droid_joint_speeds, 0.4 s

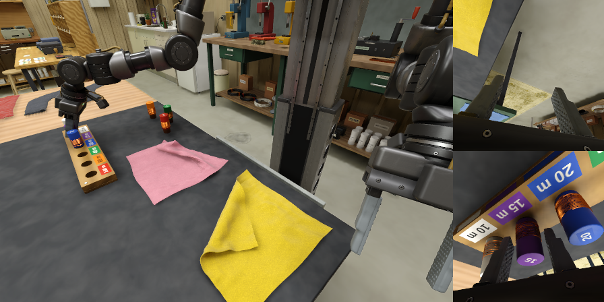R joints 15 8 37 73 5 -65 -7, 508 -570 858, 35 -25 -90, 58 81 0, 42. L joints -11 0 5 120 2 -80 0, 432 298 946, 49 5 -87, -11 99 0, 66. Torso joints 945. Base. Camera 650 229 1189, -63 -53 -57, -63 78 -2

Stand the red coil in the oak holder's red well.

[-0.03, -0.01, -0.03, 0.22, 0.03, -0.19, 0.00, 0.61, 0.00, -0.01, 0.01, 0.00, 0.00, 0.00, -0.01, 0.40, 0.000, 0.000, 0.000, 0.000]
